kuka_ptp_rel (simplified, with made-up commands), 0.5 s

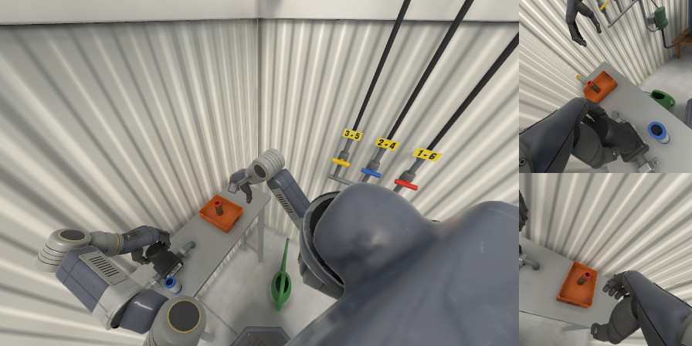R joints 69 33 -54 119 32 -96 5, 440 -308 224, 0 0 -100, 100 -1 0, 60, tips 15 9 124, 21 84 125, 4 84 125, -13 84 122, -28 87 109. L joints -47 52 65 76 -9 -104 -92, 504 13 142, 1 1 -100, -12 99 0, 47, tips 16 -16 124, 21 -79 126, 4 -78 126, -13 -71 122, -28 -74 109. Torso joints 705. Base. Camera 93 -59 723, 53 -52 -68, -70 -71 0

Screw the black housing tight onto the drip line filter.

R: PTP_REL {A1 0.07, A2 -0.05, A3 0.00, A4 0.14, A5 0.01, A6 -0.07, A7 -0.01}
L: PTP_REL {A1 3.36, A2 1.44, A3 -2.34, A4 -5.00, A5 -0.36, A6 -3.64, A7 -7.09}
L: GRIP(32.4)
L: SET_thumb({thumb_x -1.0, thumb_y -0.3, thumb_z -0.5})
